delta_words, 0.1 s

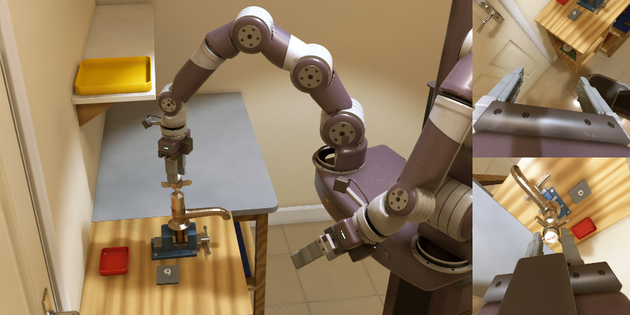R -160 831 1285, -1 100 0, -38 0 -93, 35. L 152 721 828, -62 74 25, 68 36 63, 94. Base. Camera 1871, 0 52 86, 100 0 0

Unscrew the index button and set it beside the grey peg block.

R down 1 cw 11 tipright 1 open 6 L left 1 B500500500
